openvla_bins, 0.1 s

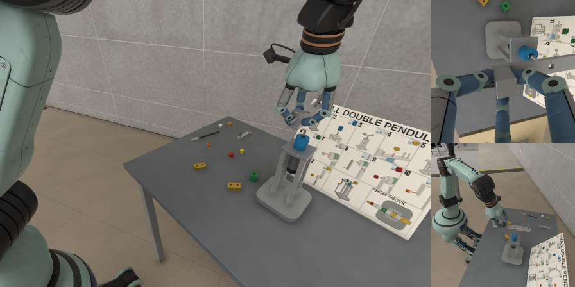R 183 -58 437, 9 68 73, 96 -26 13, 20, tips 0 -20 146, 16 10 146, -13 7 145. Base. Camera 529, 4 -83 -56

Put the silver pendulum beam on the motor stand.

128 131 131 126 130 128 9 128 128 128 128 128 128 128 128 128 128 128 128
